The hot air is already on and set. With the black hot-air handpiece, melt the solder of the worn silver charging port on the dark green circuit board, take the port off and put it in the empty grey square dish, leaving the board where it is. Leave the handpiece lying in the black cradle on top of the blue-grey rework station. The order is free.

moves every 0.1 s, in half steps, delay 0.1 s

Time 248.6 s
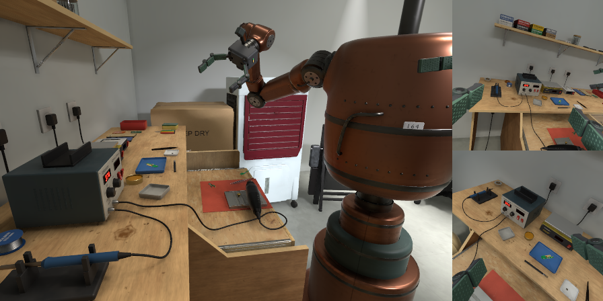C517 R490504469433558453427457553138e543523564 L591494356402513514514503599138e693564347

hold
R497514503502504496500 L493508506498504499500
R492534508501510492500 L482522516495510496500
R483566515502520486500 L465542531490520492500
R474592520503530477500 L451560545483528489500
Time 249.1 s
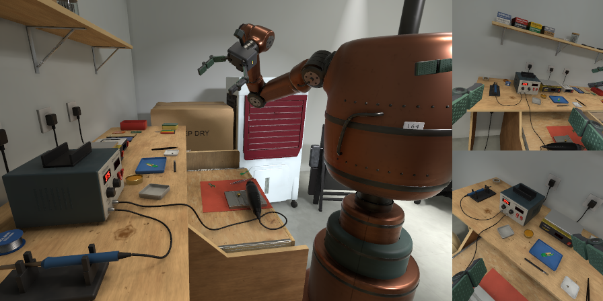C517 R488508470433560457428459556138e544524565 L588497359403515518519505598138e692565347

R471614527504536474500 L442572552480534485500
R470626531503538471491 L435580557478536484500
R473632539503540471500 L434584559478538484500e450500496
R479634545502538470477 L433586561478538484496e446496495
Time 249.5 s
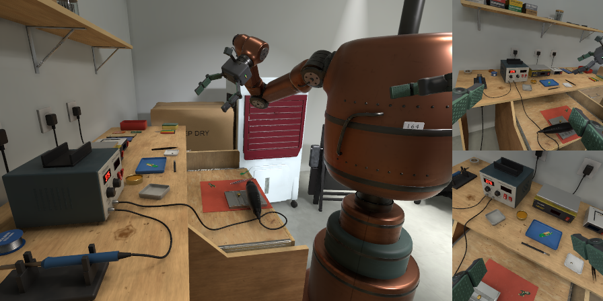C517 R483528475436571471435469569134e546525565 L578509367410526534538514591138e686565347

R488634554500536470500 L433586561479538483500e438492492
R497632564496532472465 L433584561477538482493e436486488
R512624574493526475500 L433584561477538482500e429484488
R527612587488520482460 L434584559476540484493
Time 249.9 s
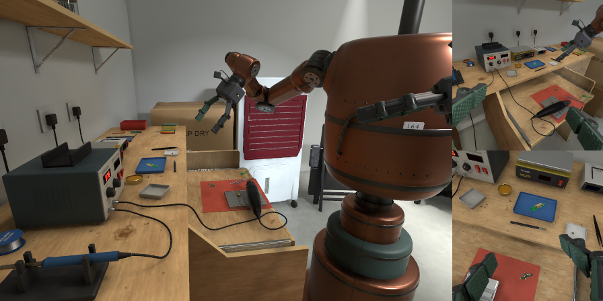C517 R482549484443580482445480581099e556532567 L567523377422539549558520579130e676564345

R544598596486512488462e682544520 L434584559478540484500
R558580604481504494460 L434584559478538484490
R568568608478496500460 L434584559478538484500
R570560612477494503460e732520469 L434586559477538482487
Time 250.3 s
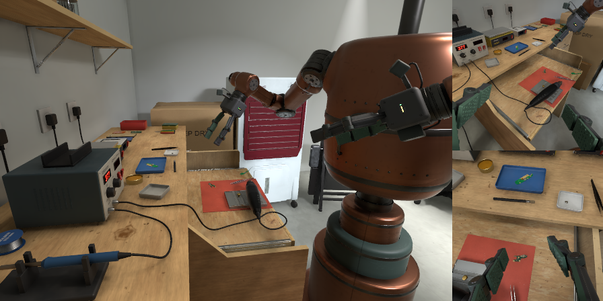C517 R490564500447582476447491585063e588538569 L556537387438551559576522561117e663560344

R561568599479494504460e698532446 L434586559476538484500
R548582576481496503462e649542434 L434584559476538484482
R529588545488496504500 L434584559476538484500
R512584518 L432584558476538484481
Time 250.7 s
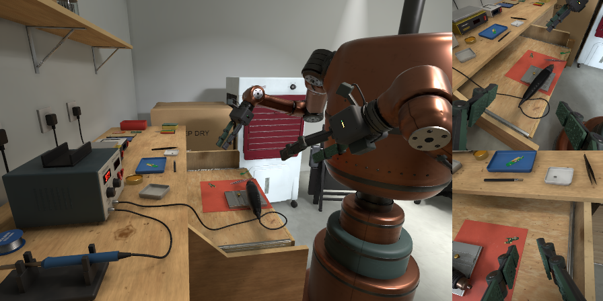C517 R499576513447577465445499583027e615544560 L545551397457564564589521540097e647554345

R500560500 L433584557476536484500
R498536495 L435584557476536484485
L437588558478536484500e392456550
L439590559479534487491
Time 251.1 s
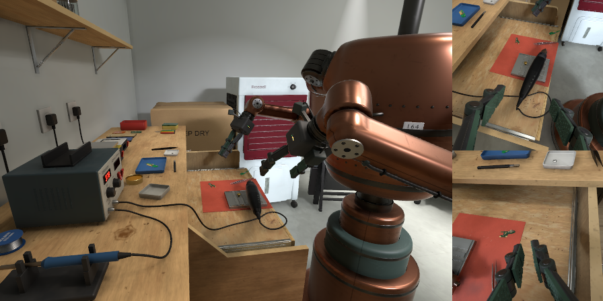C517 R499584513446576464444500583016e618548556 L534565406477575562597515517075e629546350

L448596556481528488500
L460598555486520492500
R502498501 L474592546491512496500
L485578535
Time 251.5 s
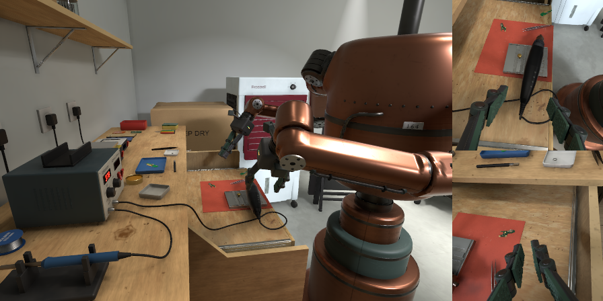C517 R499584513447577464444500583016e618548556 L527581415491581558599510502072e617543360

L494554524
hold
hold
R500500500 L499502502
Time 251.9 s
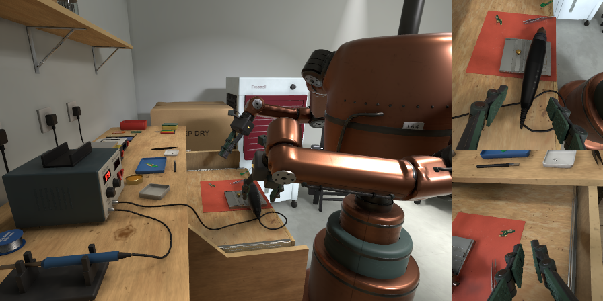C517 R499584513447577464444500583016e618547556 L526587418491581557599510501072e616545362

hold
hold
L500514506
L500530515
L501548524
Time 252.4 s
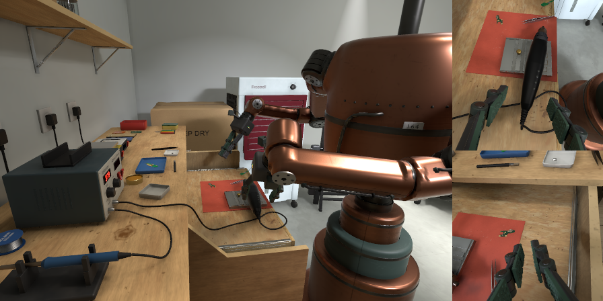C517 R499584514447577464444500583016e618548556 L526589419491581557599510501072e616545363

L500556530
L499558534e501526533
L497554533
L496546531
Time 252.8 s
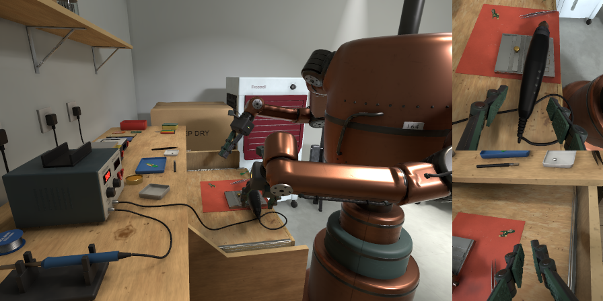C517 R499584513447577464444500583016e618548556 L526598424491581557599510501072e617549368

L496538526
L498524516
hold
L501504503
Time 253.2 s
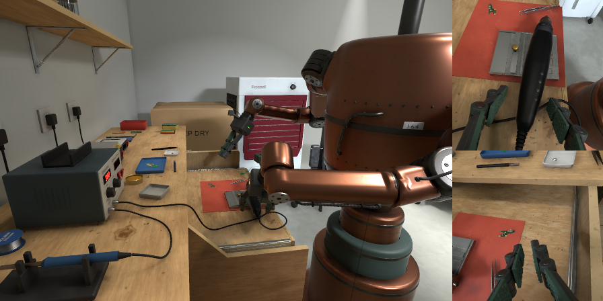C517 R499584513447577464444500583016e618548556 L525603427491581557599510501072e616550371

L502502501500500500460
L500500500500500500460
L500500500500500500460
L500498500500500500460
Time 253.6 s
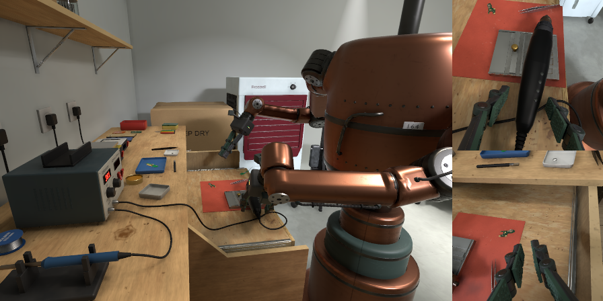C517 R499584513447577464444500583016e618548556 L525603428491581557599510501060e616550371

L500500500500500500460
L501500498500500500460
L500500500500500500460
L502500501500500500490
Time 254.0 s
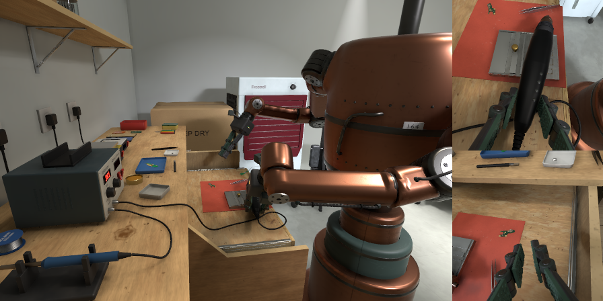C517 R499584514447577464444500583016e618548556 L525603428491581557599510501038e616550371

L502500501500500500490
L502500501500500500490
hold
hold
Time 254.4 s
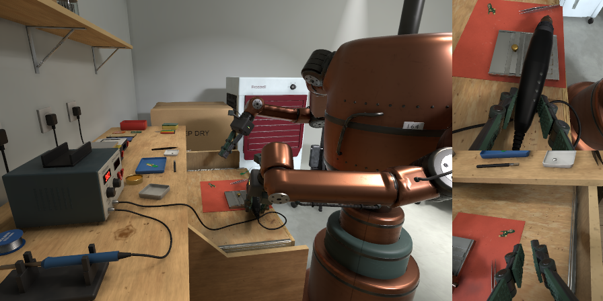C517 R499584513447577464444500583016e618548556 L525603428491581557599510501037e616551371

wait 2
L501476492
L501448483499500502500
L493414480494504508500
L485396483489510515500
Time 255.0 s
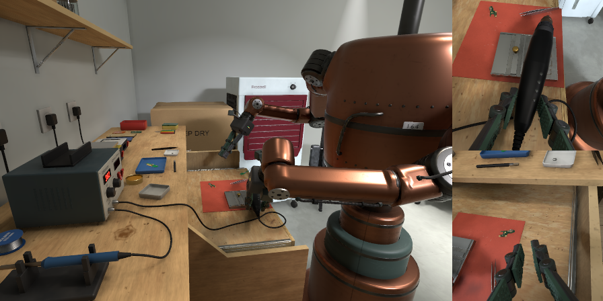C517 R499584513447577464444500583016e618548556 L525597426490582556599512501037e616549368

L471402497484516524500e477456482
L460422514481520529500
L453442524479522535500
L451452529476524538500
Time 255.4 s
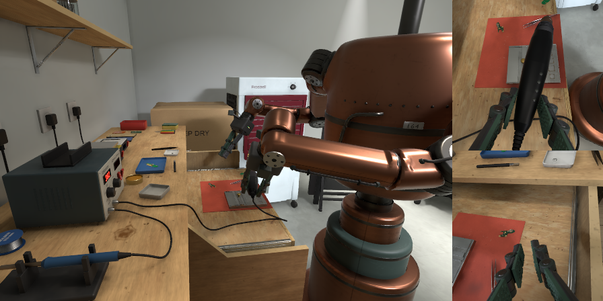C517 R499584514447577464444500583016e618547556 L519584427483585549596525489037e612542366

L449456529476524538500
L448456530476524538500
L448456530476522538500
L448458530475522539500
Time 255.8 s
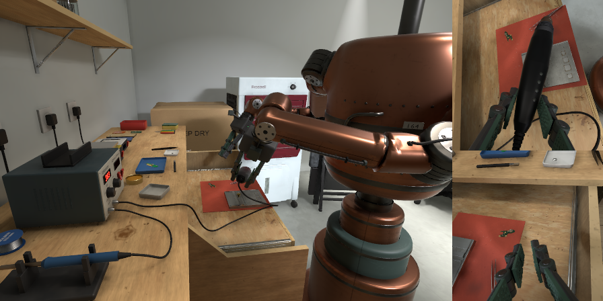C517 R499584513447577464444500583016e618548556 L511577431471587540586542472037e607536367

L450458531477522540500
L450458531478524538500
L450456531476524538500e479476513
L450456531476524538500e480476516
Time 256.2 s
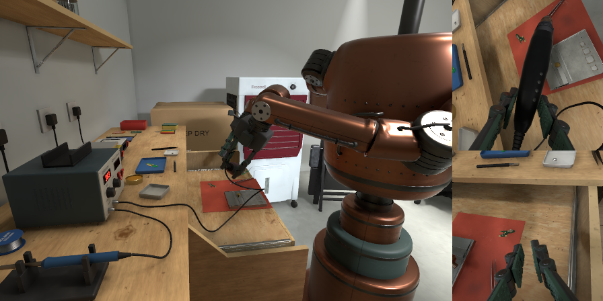C517 R499584513446577464444500583016e618548556 L503570436457584533571554455037e604531369

L450456531476524538500e480476516
L448456530476524538500e483476515
L450456531476524538500
R499500497 L450456531476522538500
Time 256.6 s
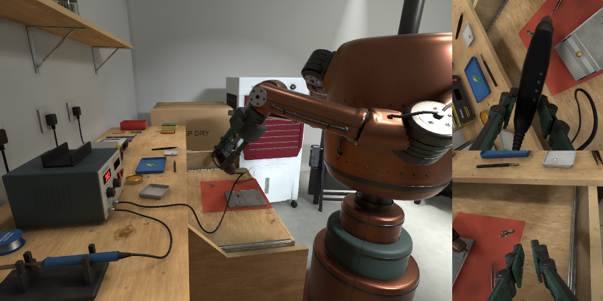C517 R499584513447577464444500583016e618548556 L494563442444578528552559438037e600526372

R494510484 L450456531475522539500
R490520468 L451456529475522539500
R485530453 L450456531476524538500
R481534447 L452460532476524538500
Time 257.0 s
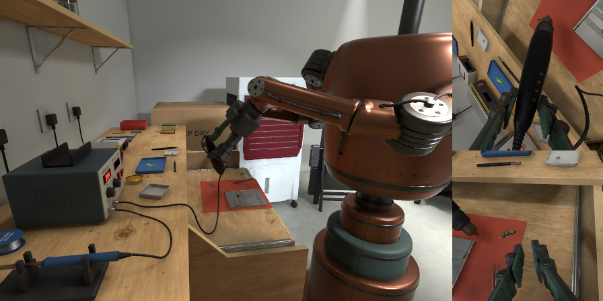C517 R497587510446577464444500583016e616550555 L486557447432568525530558425037e597522374

R481536442 L453472539478522536500
R481536442 L462492545480520533500
R482534445 L474518546486514522500
R483530452 L489534541e491496522
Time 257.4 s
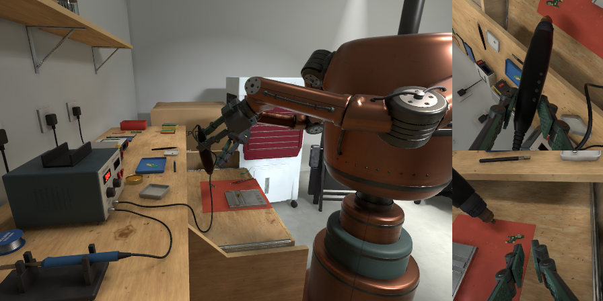C517 R494593500446577464444500583016e611556552 L479554453423558526511553416037e595520378

R488520467 L498530525e495494513
L503518514
L503506503
hold
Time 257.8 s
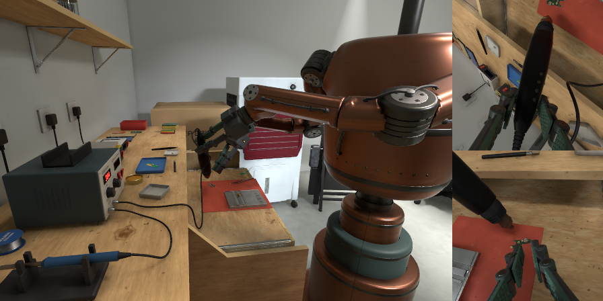C517 R492596496446577464444500583016e608559550 L479558457422557526509552415037e595520380

hold
hold
hold
hold
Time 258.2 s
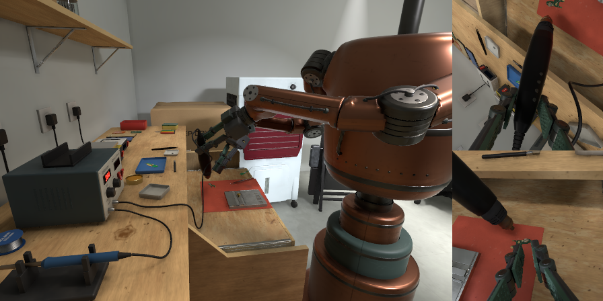C517 R492596496447577464444500583016e608559550 L479559457422557526509552415037e595520380

L501512507503500499500
L500526515505502498500
L500538522
L500538522505502498500
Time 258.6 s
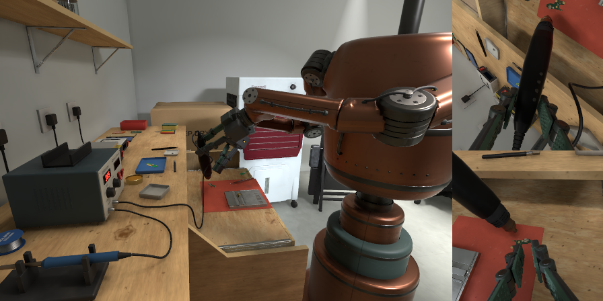C517 R492596496447577464444500583016e608559550 L479562459423557528509553416037e595521382

L498528514
hold
hold
L502500501
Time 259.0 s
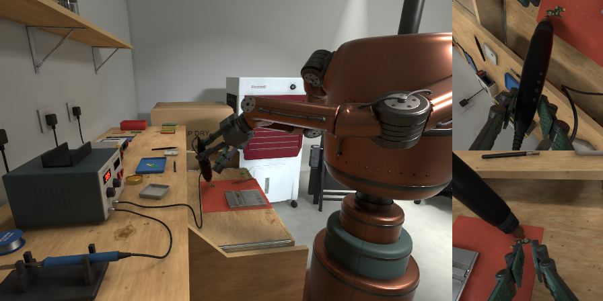C517 R492596496447577464444500583016e608559550 L478566461424557529509554417037e595523384

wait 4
L503496499
hold
hold
L501498498
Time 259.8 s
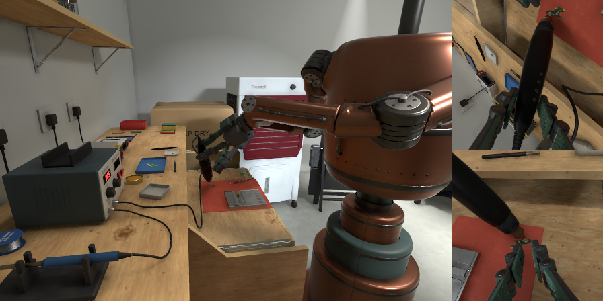C517 R492596496447577464444500583016e608559550 L479565460424557529509554417037e595523383

hold
hold
hold
hold
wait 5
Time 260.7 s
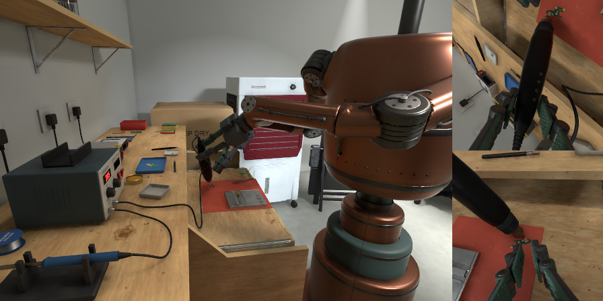C517 R492596496447577464444500583016e608559550 L479565460424557529509554417037e595523383

hold
hold
hold
hold
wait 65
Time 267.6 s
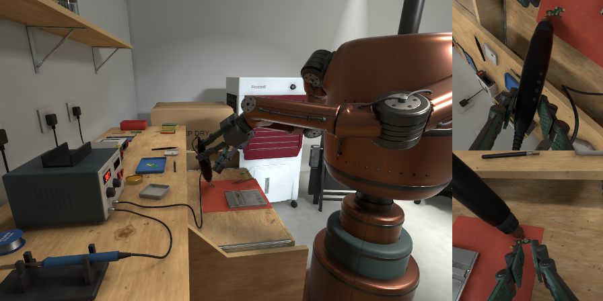C517 R492596496447577464444500583016e608559550 L479565460424557529509554417037e595523383

hold
hold
hold
hold
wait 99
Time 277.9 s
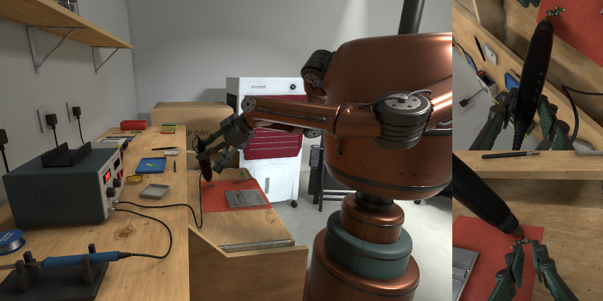C517 R492596496447577464444500583016e608559550 L479565460424557529509554417037e595523383

hold
hold
hold
hold
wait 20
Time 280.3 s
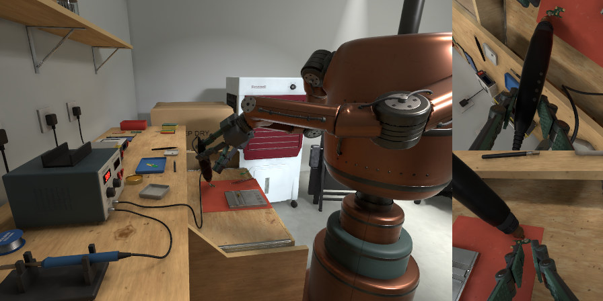C517 R492596496447577464444500583016e608559550 L479565460424557529509554417037e595523383

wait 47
R490508492 L502488484
R479518483 L501476466
R465528470 L500460444
R459534463 L501452431
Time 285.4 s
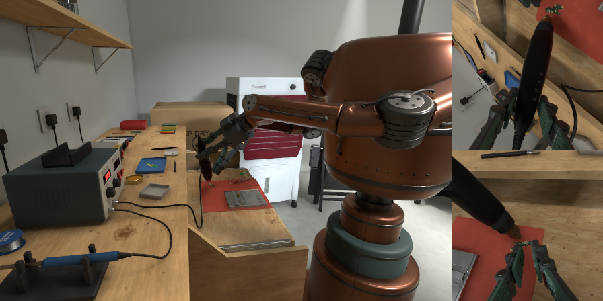C517 R490598494447577464444500583016e605561549 L479563456423557529509554416037e595522380

R464536468 L500452433
R472534478 L502460442
R484524487 L502474464
hold
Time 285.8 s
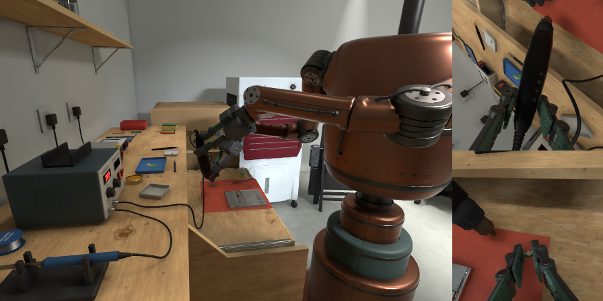C517 R484604490447577464444500583016e600565546 L479556447424558529509554417037e597518372

hold
R500500500
hold
hold
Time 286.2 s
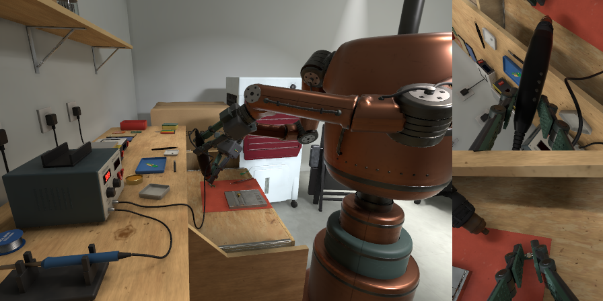C517 R484604490447577464444500583016e600565545 L479556446424557529509554417037e597518372

hold
R502500501
R502504501
R500506500
R500510500e504508491
R500510500
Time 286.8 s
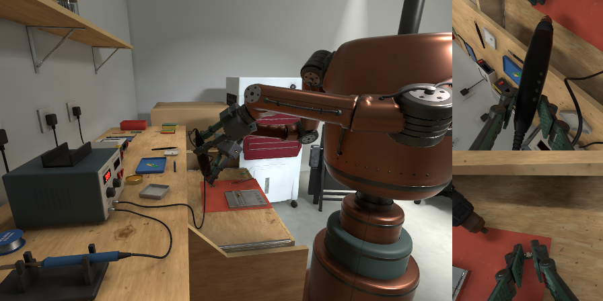C517 R484605490447577464444500583016e600565545 L479556446424557529509554417037e597518372

R501510498
R500498500
R500498500
hold
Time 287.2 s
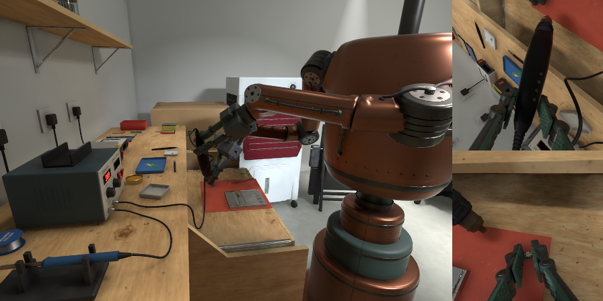C517 R484606490447577464444500583016e600566544 L479556446424557529509554417037e597518372

hold
hold
hold
R501498498500500500492
R503500499
